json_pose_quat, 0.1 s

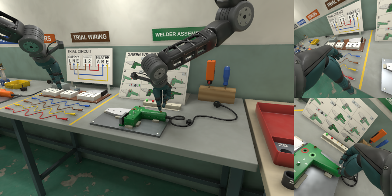R 127 -130 84, 2 -1 -100, 87 -49 2, 14, tips 15 32 125, 24 62 125, 7 61 125, -10 40 66. L 223 300 195, 5 -14 -99, -97 -25 -1, 96, tips 15 12 123, 21 -106 124, 4 -106 125, -13 -107 122. Base. Camera -571 6 399, 93 -10 -36, -13 -99 -4
{"right": {"position": [0.127, -0.130, 0.084], "rotation": [0.011, 0.863, 0.504, 0.004], "gripper": 0.014, "thumb": [0.015, 0.032, 0.125], "index": [0.024, 0.062, 0.125], "middle": [0.007, 0.061, 0.125], "ring": [-0.010, 0.040, 0.066]}, "left": {"position": [0.223, 0.300, 0.195], "rotation": [0.042, 0.787, -0.612, 0.063], "gripper": 0.096, "thumb": [0.015, 0.012, 0.123], "index": [0.021, -0.106, 0.124], "middle": [0.004, -0.106, 0.125], "ring": [-0.013, -0.107, 0.122]}, "base": [0.000, 0.000, 0.000]}

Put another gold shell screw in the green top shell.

{"right": {"position": [0.146, -0.133, 0.104], "gripper": 0.016, "thumb": [0.015, 0.031, 0.125], "middle": [0.007, 0.062, 0.125]}}
